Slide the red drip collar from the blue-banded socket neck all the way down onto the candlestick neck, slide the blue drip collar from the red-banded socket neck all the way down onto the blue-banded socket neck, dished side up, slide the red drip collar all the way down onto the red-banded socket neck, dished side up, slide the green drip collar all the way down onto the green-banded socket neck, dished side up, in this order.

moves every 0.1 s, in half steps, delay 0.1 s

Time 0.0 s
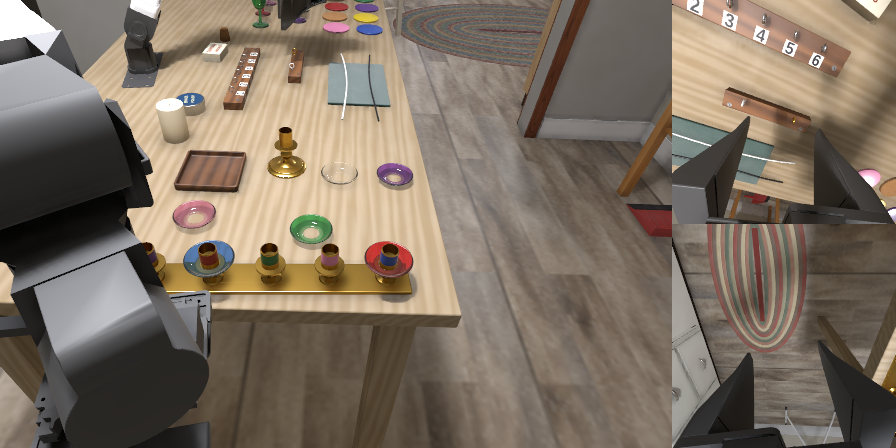C543 R461593288500600498484502599075 L476595524499600499484501599075

hold
R504500505
R512500513500502500500
R528500529501504498500
R547498551501508496500
R565498568501510496500
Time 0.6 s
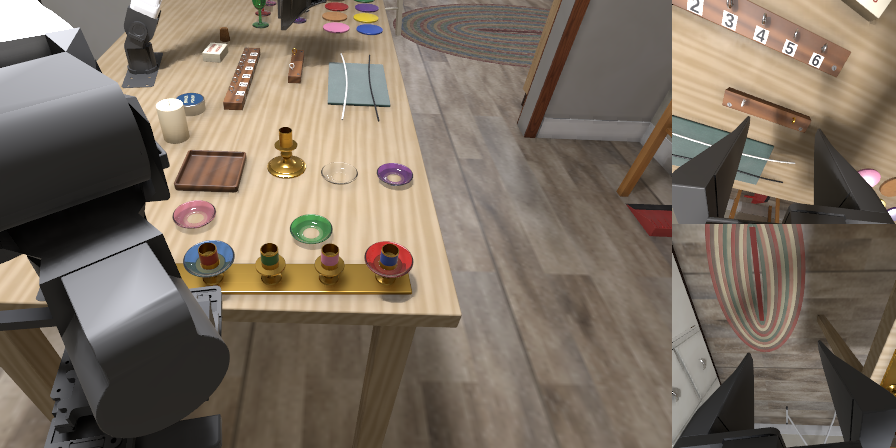C543 R465594292501600499487501599075 L476595524499600499484501599075

R576496579501512496500
R580496584502512493500
R583496587502512493500
R583496587501512491500
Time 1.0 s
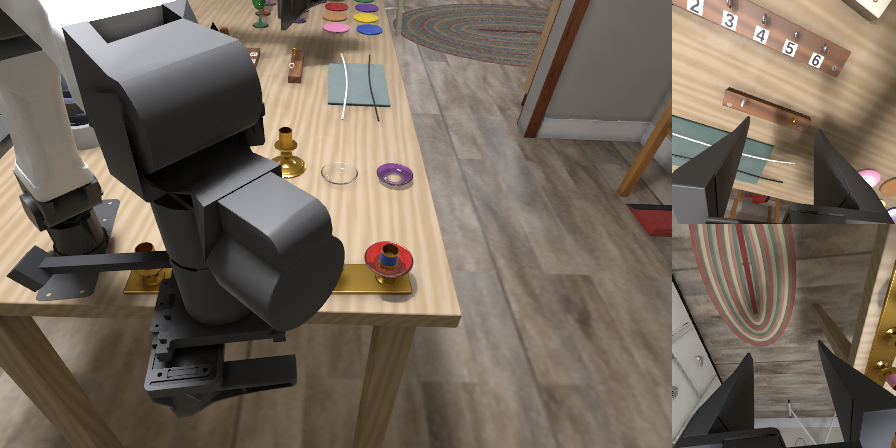C543 R479594306503600501493500600075 L476595525499600499484501599075

R588496588500512492500
R590498590500512492500
R592500589502512493500
R590500590503514495500
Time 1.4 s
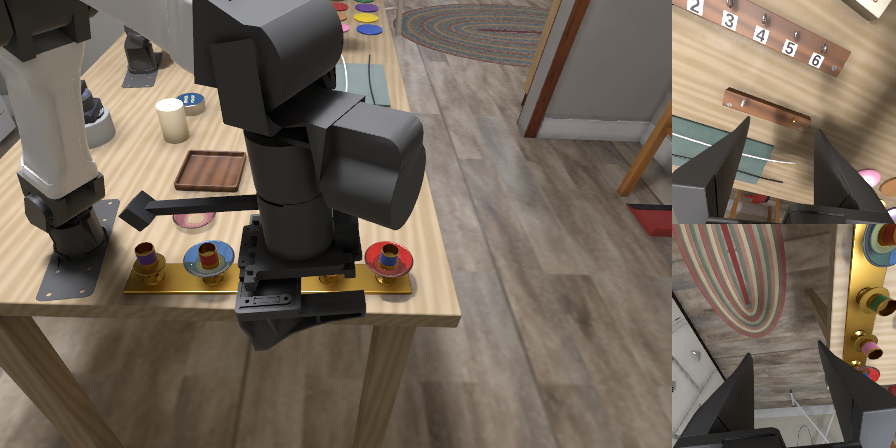C543 R493593321508600500500500600075 L476595524499600499484501599075

R592500589503514495500
R588500590503512495500
R586500589502512493500
R583506587502512493500
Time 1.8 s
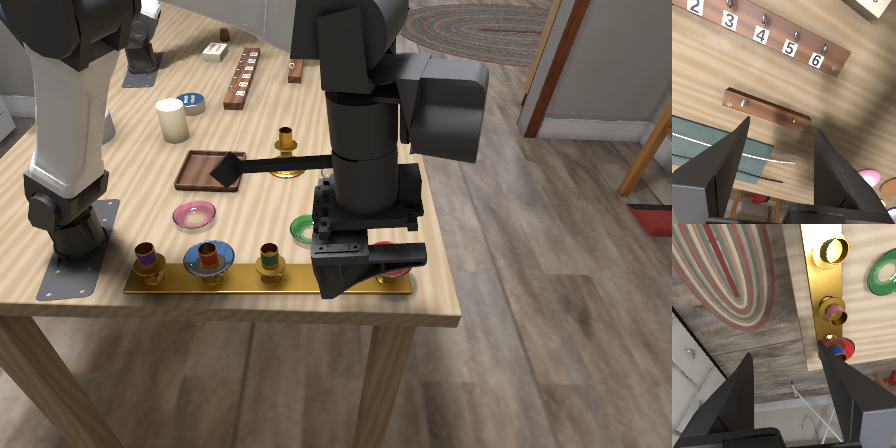C543 R509593336511599501508499600075 L476595524499600499484501599075

R578514583503512495500
R569524575501510496500
R559534563501508498500
R543536545501506498500
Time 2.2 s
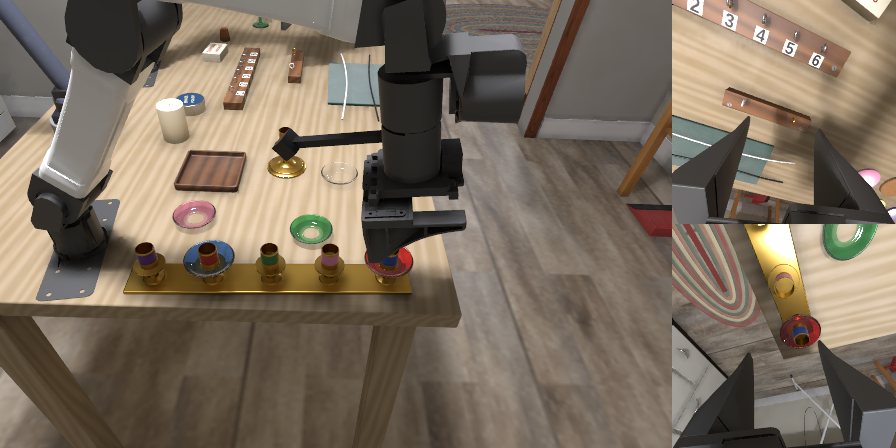C543 R521596349514599501514497599075 L476595524499600499484501599075

R532534528
R519522515
R512512505499502498500
hold
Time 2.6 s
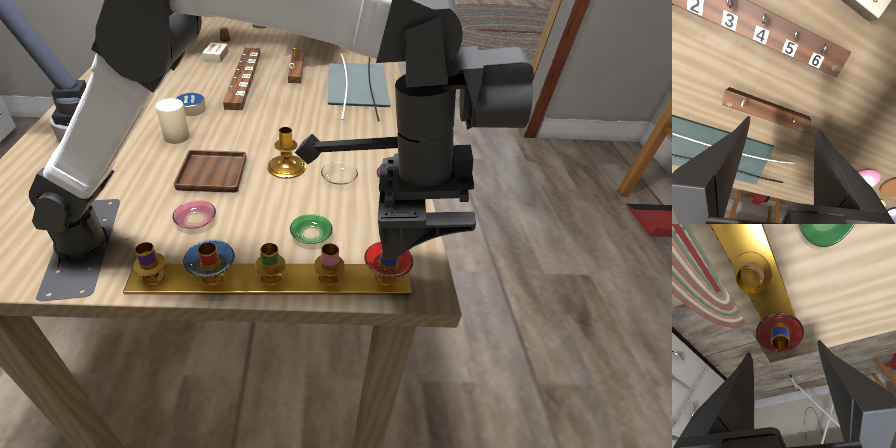C543 R525600352515599501516496599075 L476595524499600499484501599075

hold
R502506501
R503510495498500501500
R503516491
R504530493499498502500
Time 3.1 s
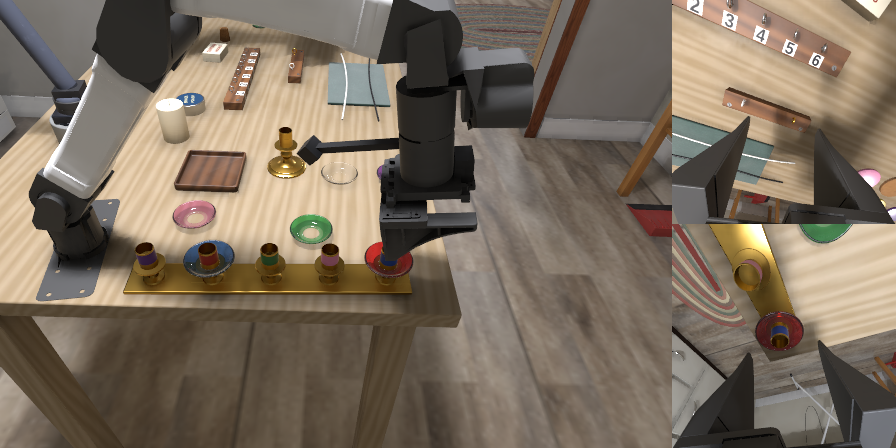C543 R525601351516599501516497599075 L476595524499600499484501599075

R504544493
R502552493
R500550494
R499542496
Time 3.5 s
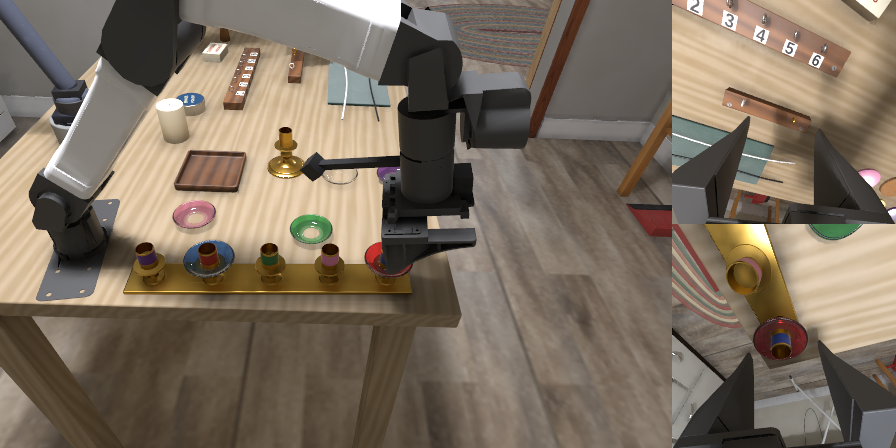C543 R526608351515599501515497599075 L476595524499600499484501599075

R499534496
R496526495
R499518496
hold
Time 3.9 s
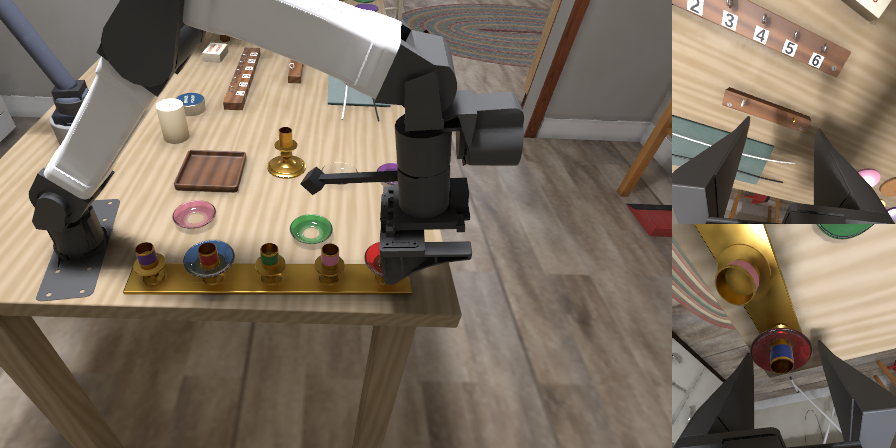C543 R526611351515599501515497599075 L476595525499600499484501599075

hold
hold
R499506496498500501495
hold
R498506494499500502495
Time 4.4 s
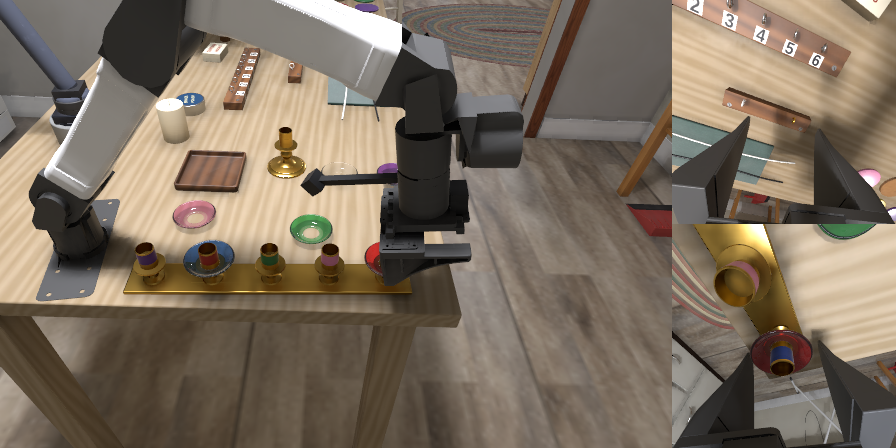C543 R526612351515599501515497599070 L476595524499600499484501599075

hold
R499504498500500500495
hold
hold
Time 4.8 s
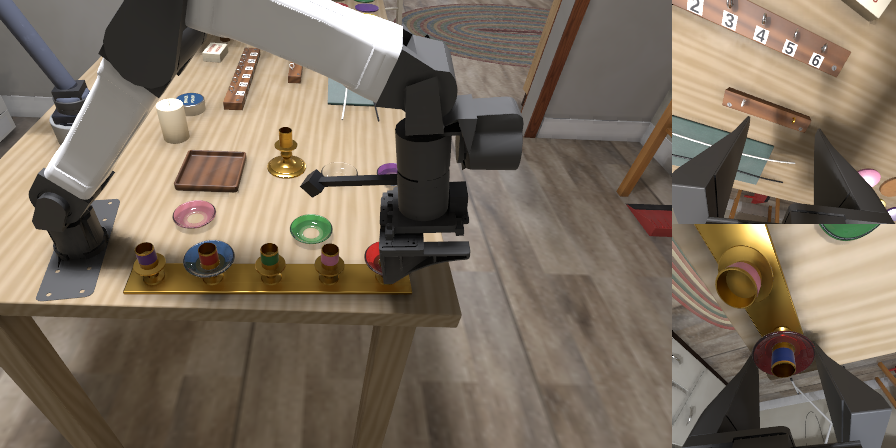C543 R525612351515599501515497599063 L476595524499600499484501599075

hold
R501504498500500500495
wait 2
R500494500
R500484500
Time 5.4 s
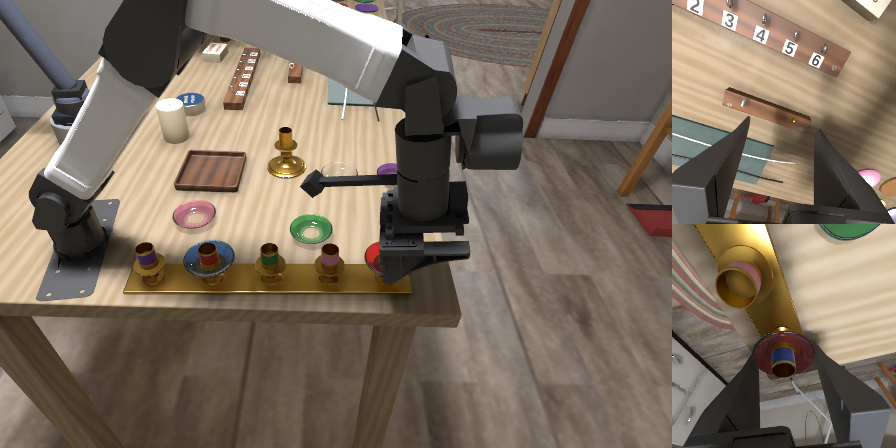C543 R525612351515599501515497599063 L476595524499600499484501599075

R499472498
R499462498
R501456498
R500452500
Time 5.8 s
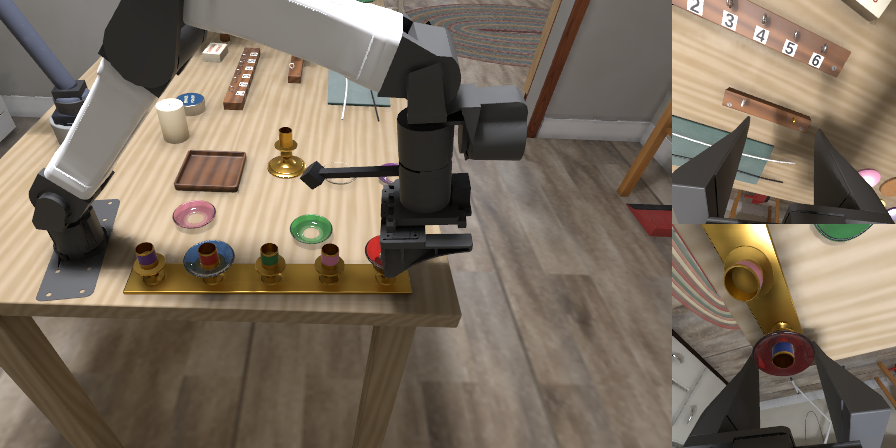C543 R525607351514599501515497599063 L476595524499600499484501599075

R497446509500498500500
R489446520500494500500
R472452546499484498500
R456464574499476498500
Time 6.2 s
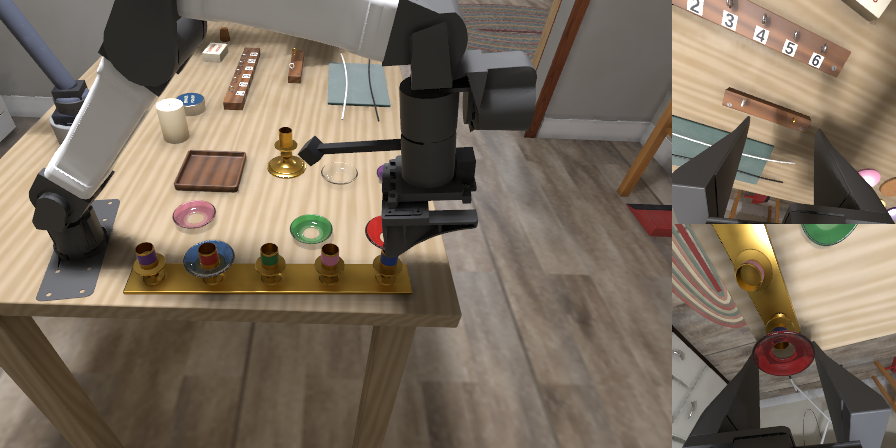C543 R524599354514599501512497599063 L476595524499600499484501599075

R442474597499468498500
R437484609500464500500
R431492611500464500500
R429496610500464500500
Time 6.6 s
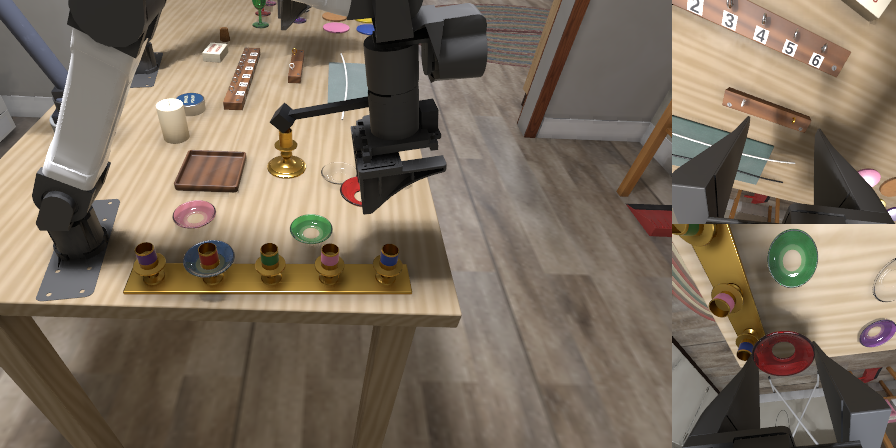C543 R514596372514599504492497600063 L476595525499600499484501599075

R428498612500462500500
R430496613500462500500
R428494614499462498500
R428494612499462498500
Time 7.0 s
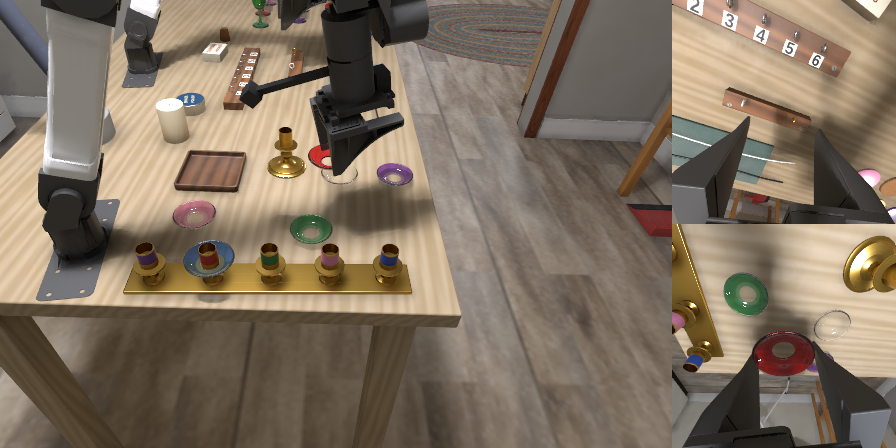C543 R502596392513599507470497595063 L476595524499600499484501599075

R430496605500464500500
R434500598500466500500
R442504585499472498500
R452508569499478498500
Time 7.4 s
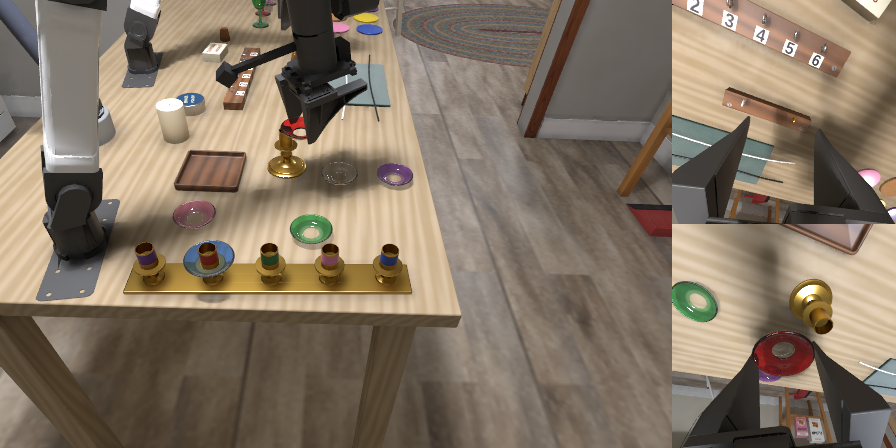C543 R491597409511599510451497587063 L476595524499600499484501599075

R468506547500484500500
R482504529
R491504513
R497506503499498498500
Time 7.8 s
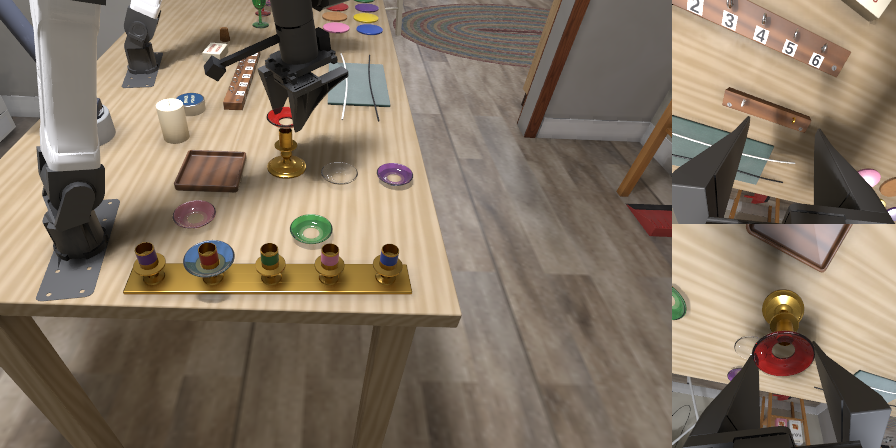C543 R487597415510599511445497583063 L476595525499600499484501599075

hold
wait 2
R501500502
hold
R499508502
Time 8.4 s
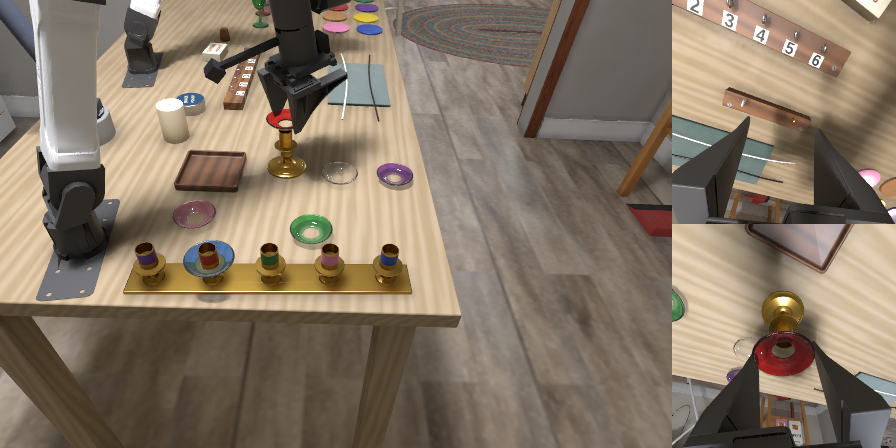C543 R486598415510599510444497583063 L476595524499600499484501599075

R496514501500500500500
R496516501
R499512502
R501510502
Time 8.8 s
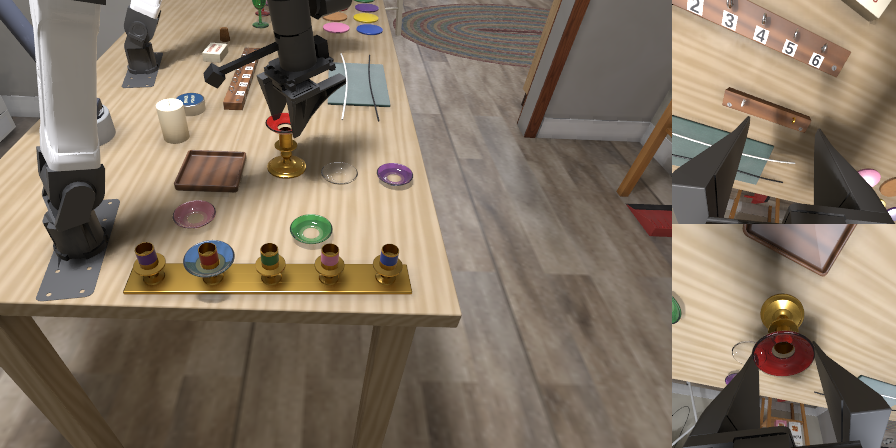C543 R486601415510599510444497583063 L476595525499600499484501599075

R501510502
R500514500
R500516500
hold
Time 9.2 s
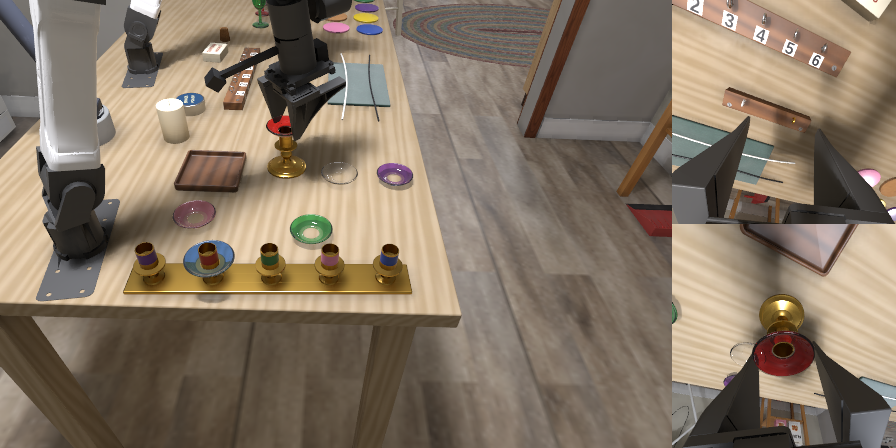C543 R486602415510599511444497583063 L476595524499600499484501599075

hold
hold
R500514500
R499522498
R498528499
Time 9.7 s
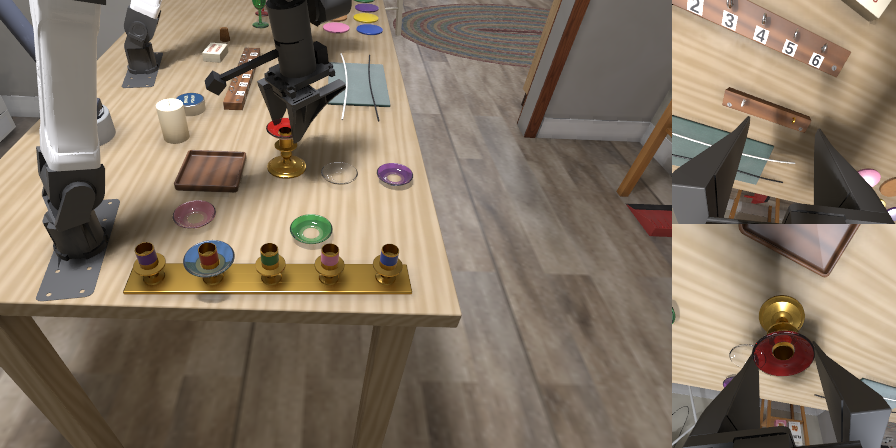C543 R486604415511599511445497583063 L476595524499600499484501599075

R498528501
R500526500
R502520499
R500514500
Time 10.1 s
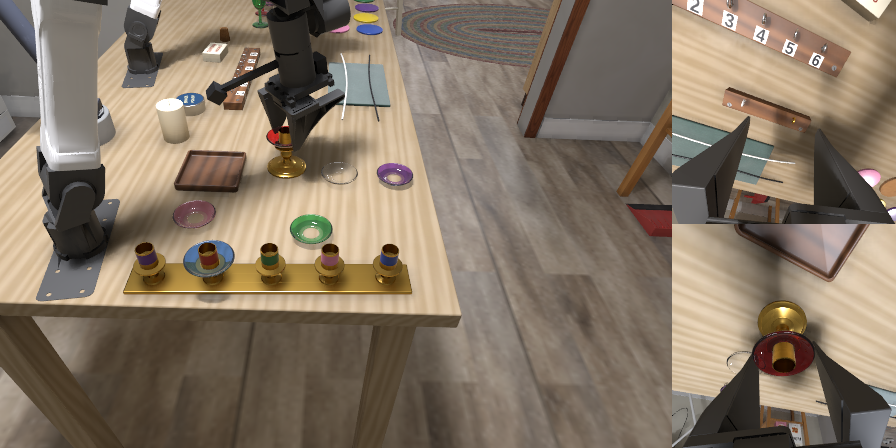C543 R486608415510599511445497583063 L476595524499600499484501599075

R500510500500500500512
hold
hold
hold
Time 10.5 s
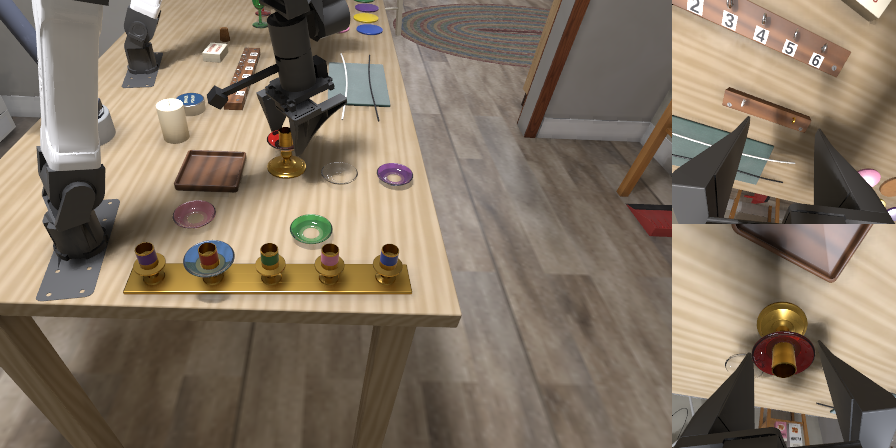C543 R486609415511599511445497583075 L476595524499600499484501599075

R499506498
hold
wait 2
R500490500
R501474498
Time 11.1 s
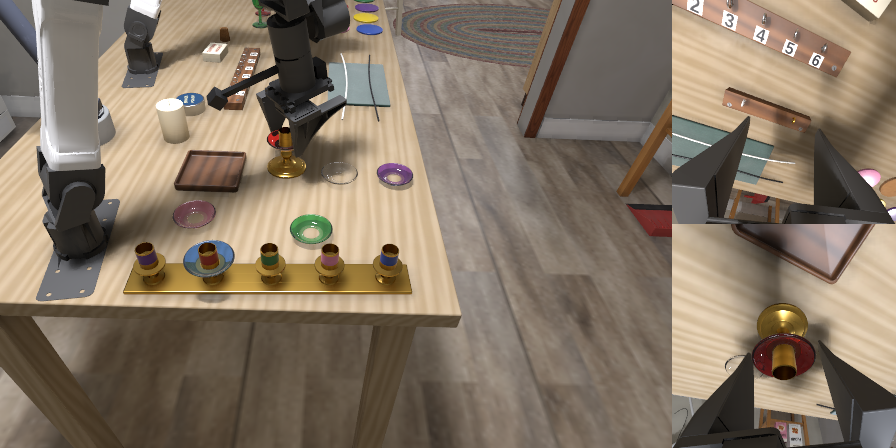C543 R486609415511599511445497583075 L476595524499600499484501599075

R504454499
R502442501
R500442494501504498500
R495452478501508498500
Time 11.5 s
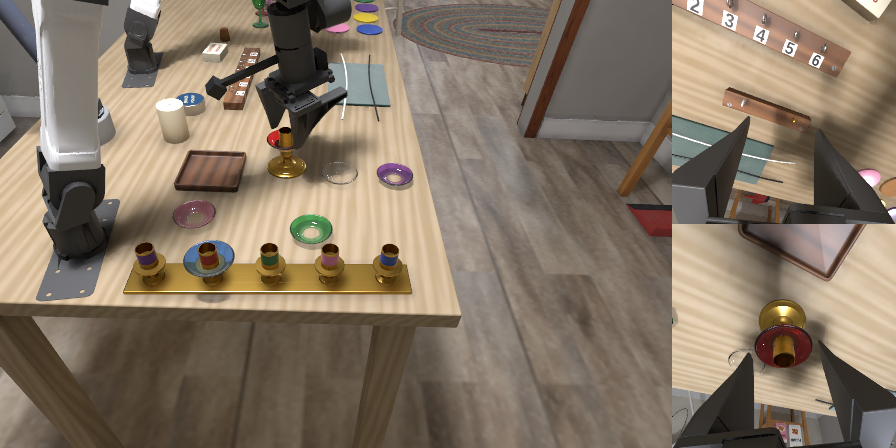C543 R486602415510599510445497583075 L476595524499600499484501599075

R485466452500520500500
R479476425499530498500
R470486402499538498500
R465494392500542500500
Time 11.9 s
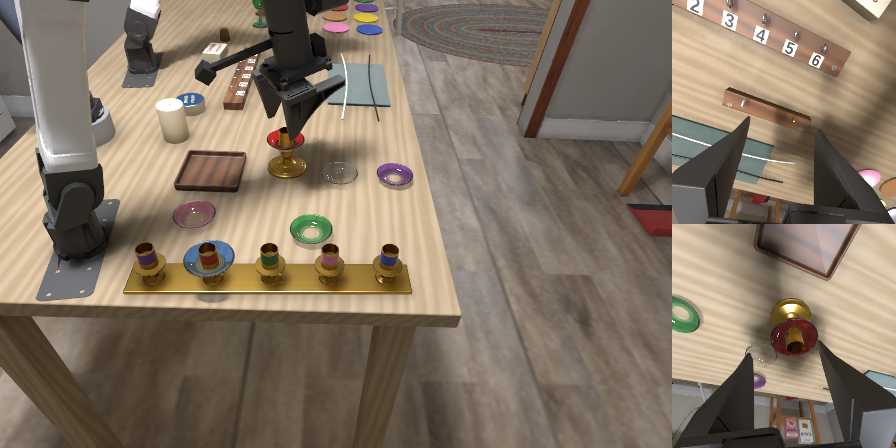C543 R484597406512599509455497589075 L476595525499600499484501599075

R464498388500544500500
R463500386500546500500
R462500384500546500500
R462500384500546500500
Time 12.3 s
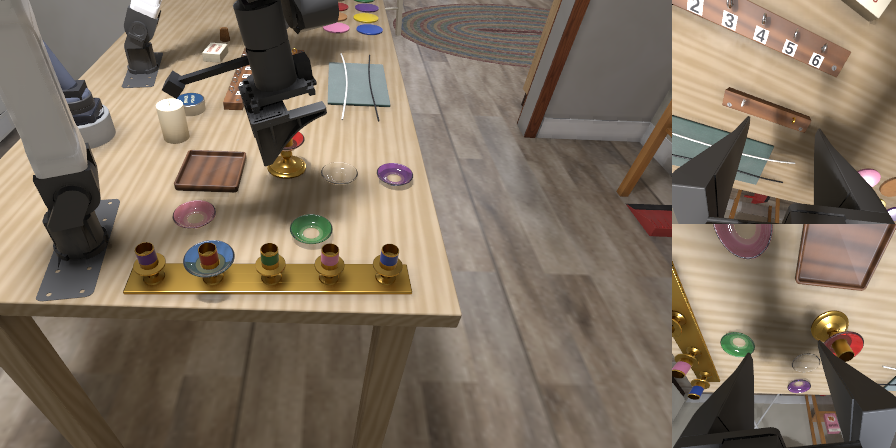C543 R478596387514599506480497598075 L476595524499600499484501599075

R462498384500548500500
R464498388500546500500
R463504394500544500500
R465512400501540502500
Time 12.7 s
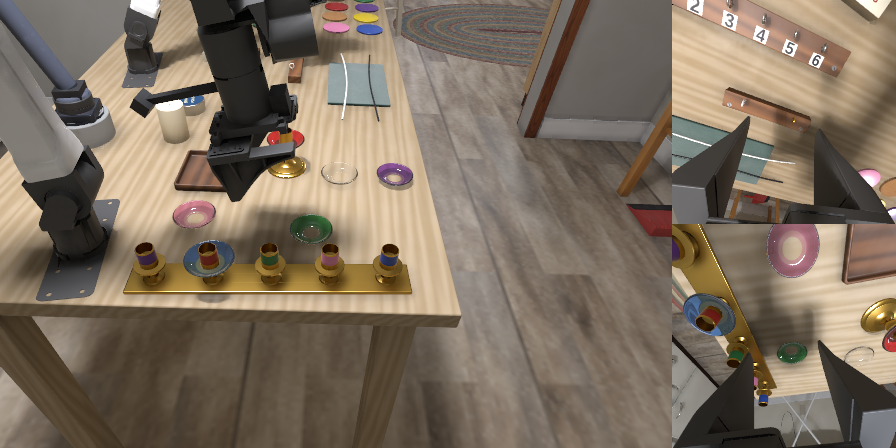C543 R473596367516599501508498600075 L476595524499600499484501599075

R467524414501534502500
R474530428500528500500
R481530451502520499500
R489524472502512499500
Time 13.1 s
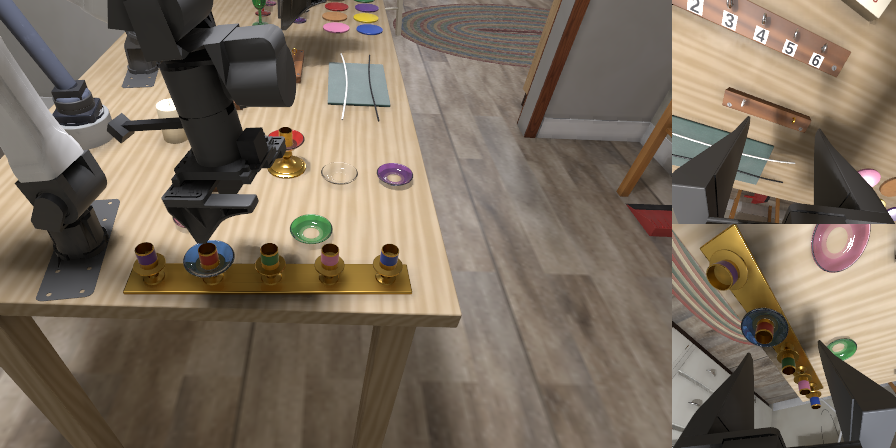C543 R468600353515599497528498596075 L476595524499600499484501599075

R496514487
hold
hold
hold
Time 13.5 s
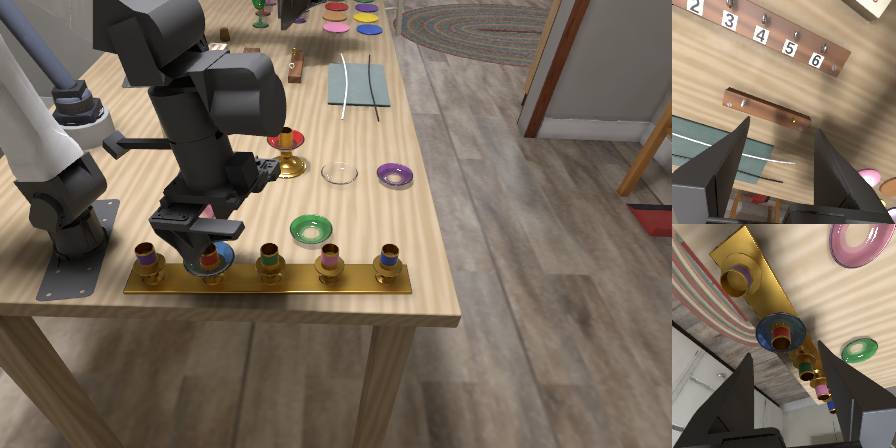C543 R467602350515599497532498595075 L476595524499600499484501599075

R499516498
R501530496
R499542496500500500500
R501546498
R499540498
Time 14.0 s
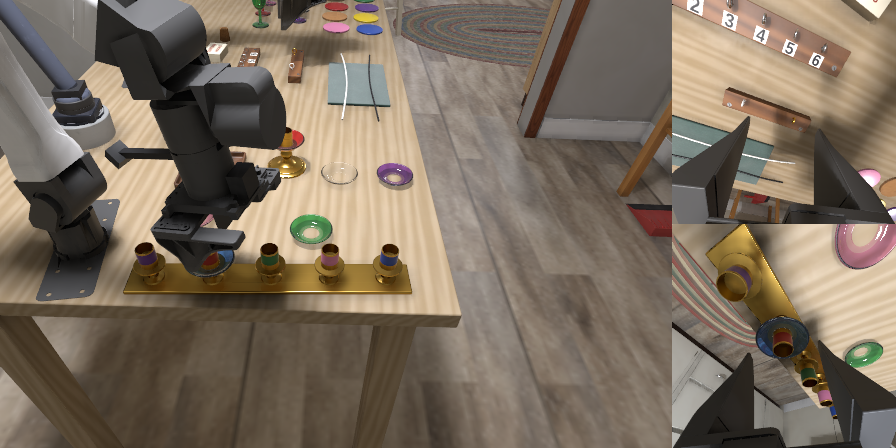C543 R467607350516599497532498595075 L476595524499600499484501599075

R499530498
R500518500
R500510500
R498506499
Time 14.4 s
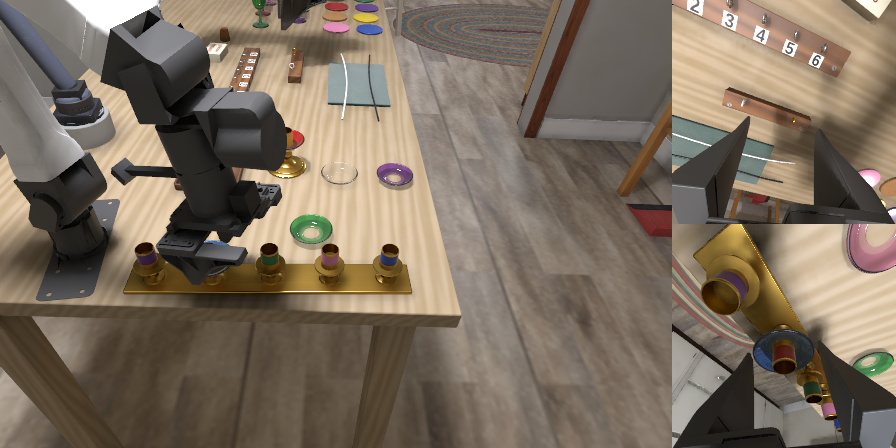C543 R467611349516599497532498595075 L476595524499600499484501599075

R498504501500500500500
R498504501
R500502500500500500495
hold
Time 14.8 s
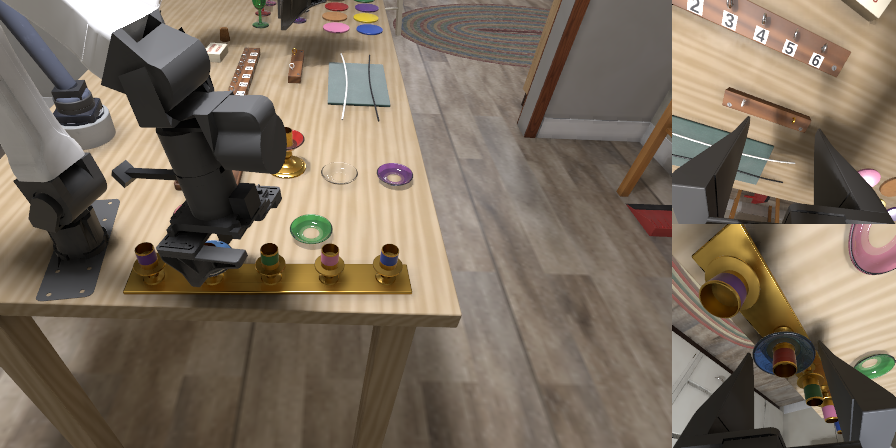C543 R467612349516599497531498595075 L476595524499600499484501599075

R499502498500502500495
hold
R500502500500500500495
hold
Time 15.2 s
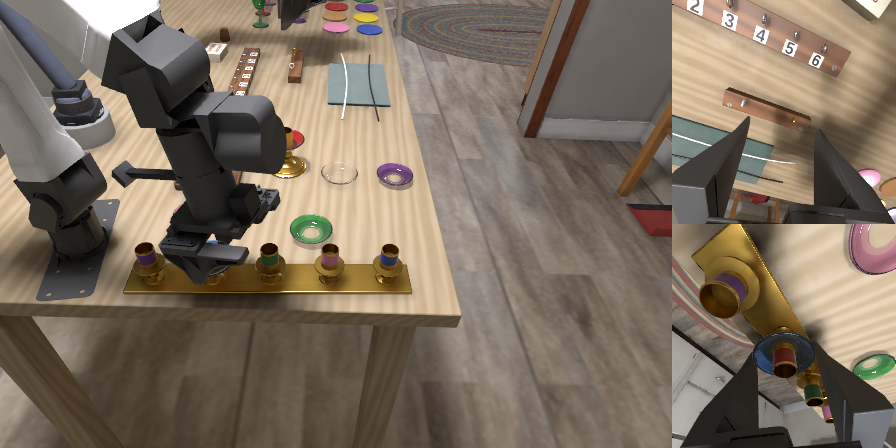C543 R467612349516599497532498595064 L476595525499600499484501599075

R500500500500500500495
hold
R499502498
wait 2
R500492500
R499484502
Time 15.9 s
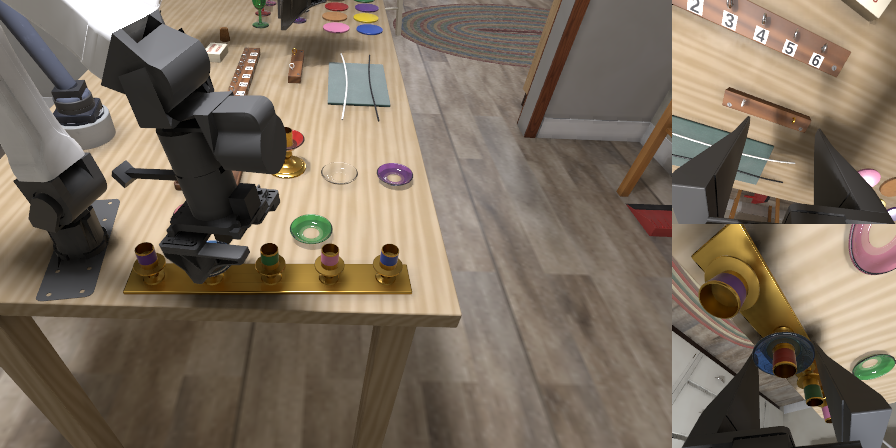C543 R467612349516599497532498595063 L476595524499600499484501599075

R501472502
R502462499
R502456499
R504454501
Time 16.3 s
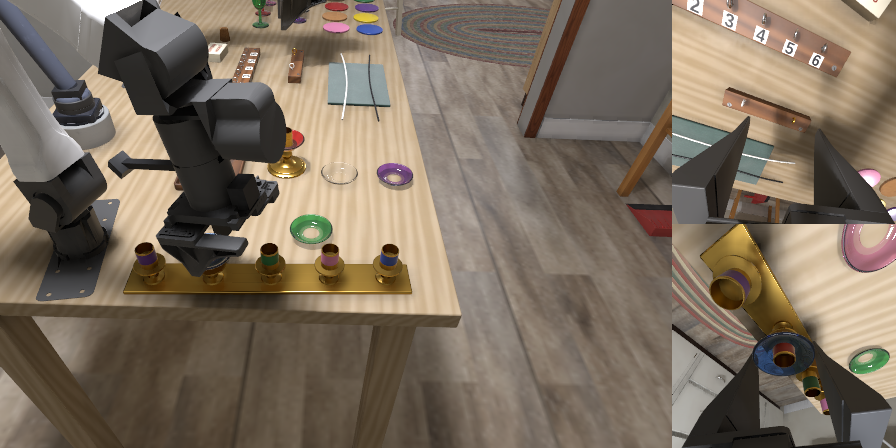C543 R467607350515599497531498595063 L476595525499600499484501599075

R512460498
R525468501499498498500
R553478503500496500500
R579486505500494500500
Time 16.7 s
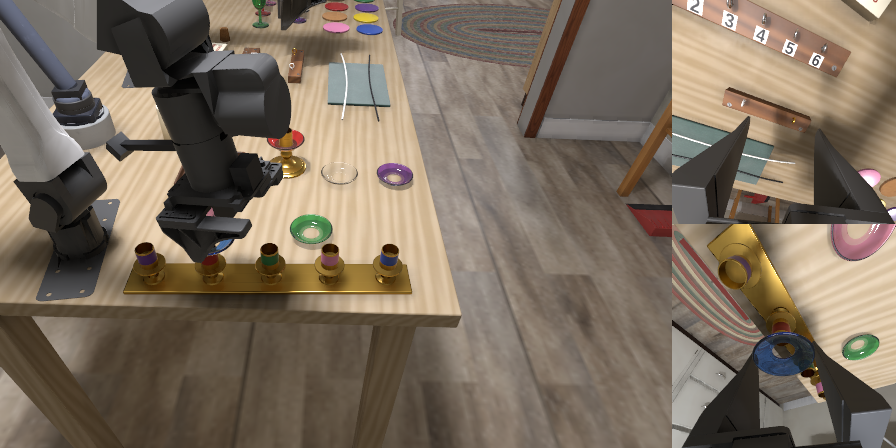C543 R471601350516599497531498595063 L476595524499600499484501599075

R601494503500492500500
R611498502500492500500
R618500502499492498500
R622502502499490498500
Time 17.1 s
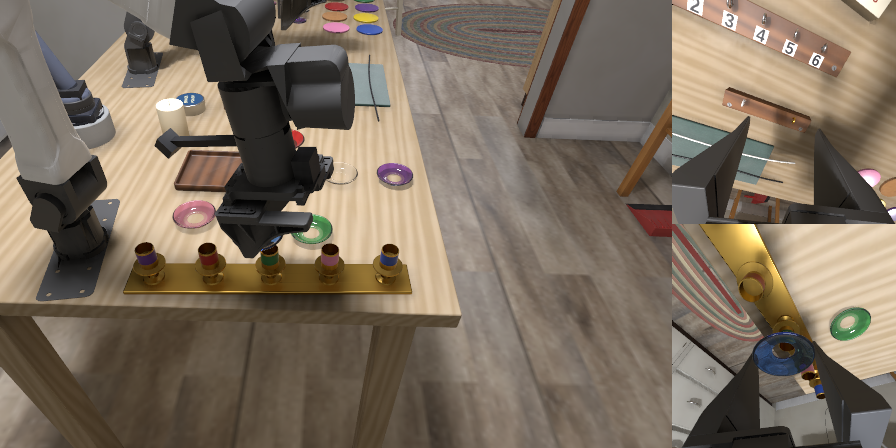C543 R489600350516599498526497597063 L476595525499600499484501599075

R624502502498490499500
R622504502498490501500
R618506504500492500500
R608508505500492500500
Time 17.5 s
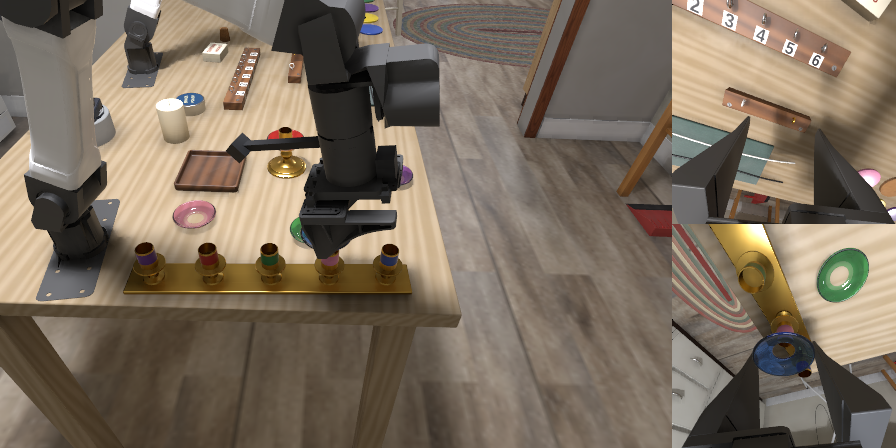C543 R510600350517599499520498598063 L476595524499600499484501599075

R591510504501492502500
R575512504
R551514503500496500500
R532512503500496500500
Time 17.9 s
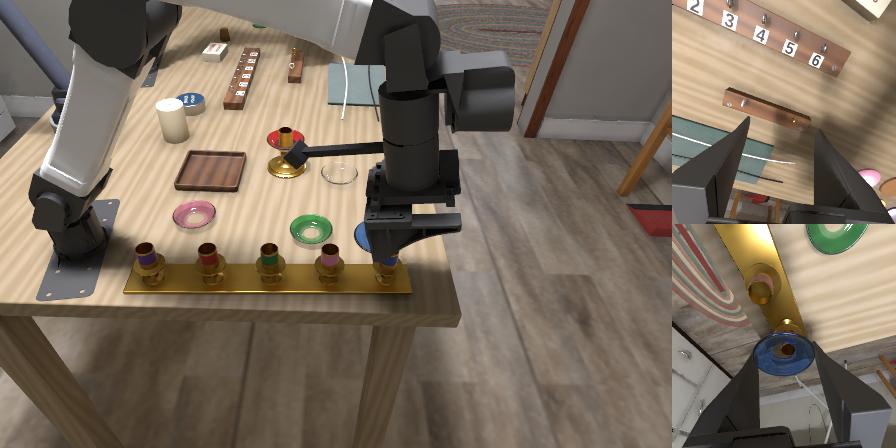C543 R523602351517599499517498598063 L476595525499600499484501599075

R517510501
hold
hold
R503502503
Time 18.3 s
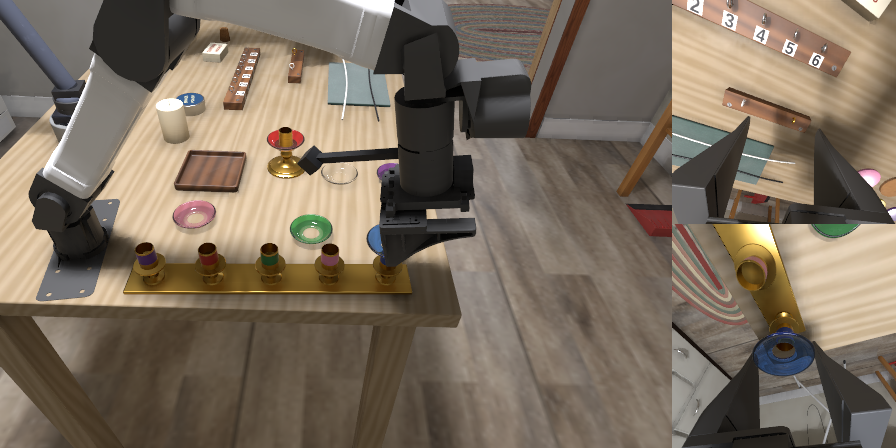C543 R525603351517599499517498599063 L476595524499600499484501599075

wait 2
R501504504500500500500
R500508506
R500512506
R499514504
R501512502
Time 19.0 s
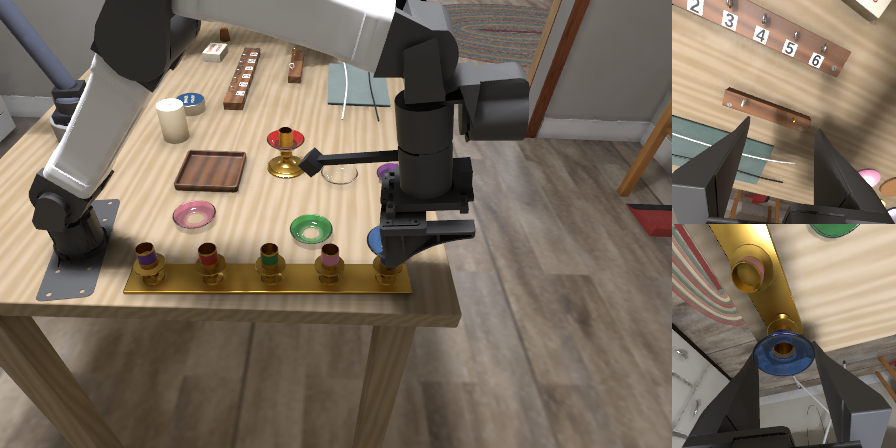C543 R525605351516599499517498599063 L476595524499600499484501599075

R501510502
R501512502
R501514502
R501510502
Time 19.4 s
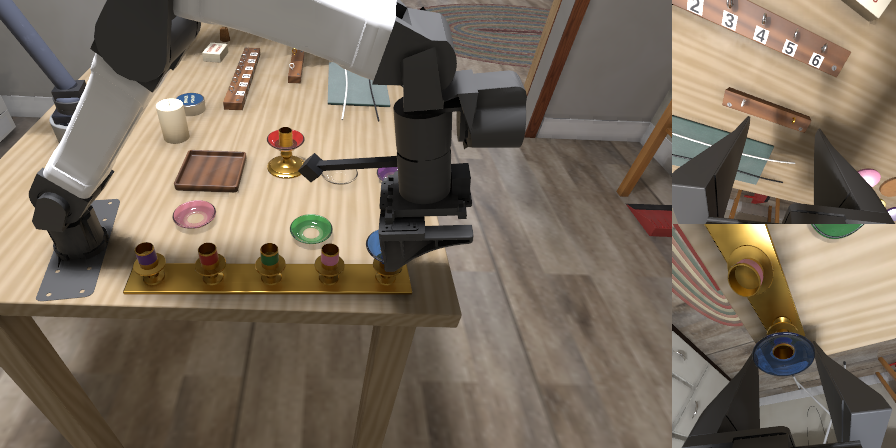C543 R525607351516599499516498599063 L476595524499600499484501599075

hold
hold
hold
R501508502
R500516500
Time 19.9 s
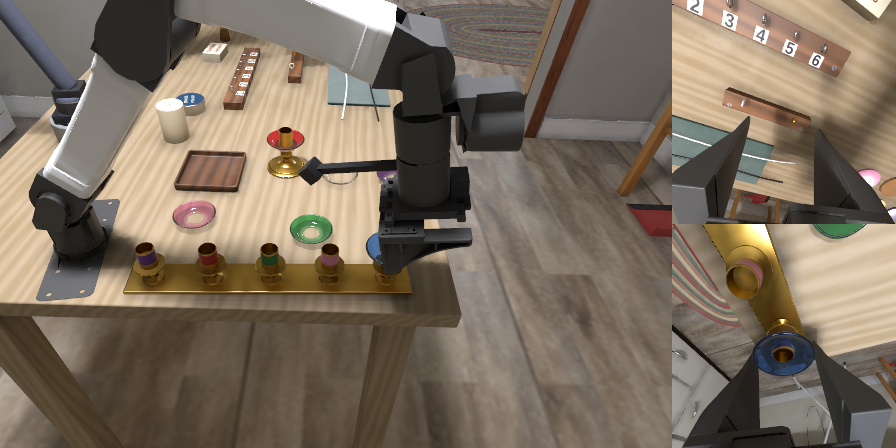C543 R525607351517599499517498599063 L476595524499600499484501599075

R499522498
R501522502
R501520502
R501516498
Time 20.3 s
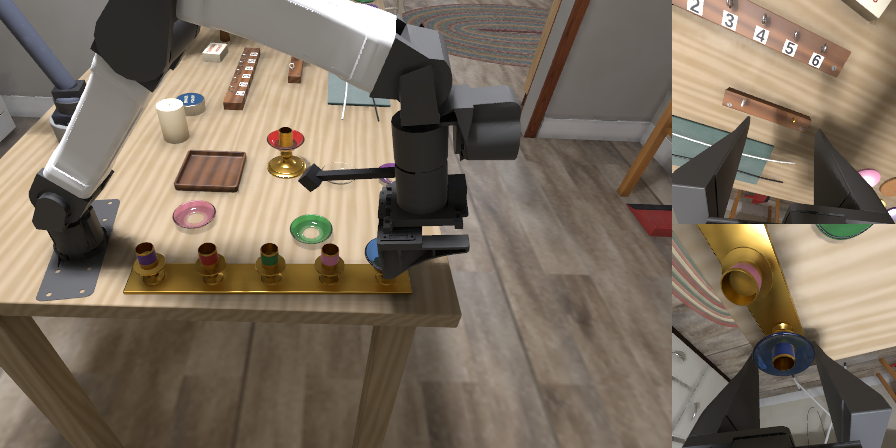C543 R525610351517599499517498599063 L476595524499600499484501599075

R501512502
R501508502500500500511
hold
hold
